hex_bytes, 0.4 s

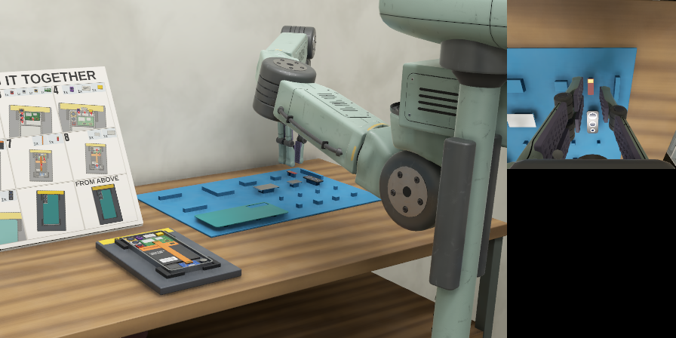R 99 426 1716, 0 100 0, 80 0 59, 21. Base. Camera 477, 1 26 97, 100 -3 0

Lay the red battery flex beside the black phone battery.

80E8068268087EC7E6D32800800800
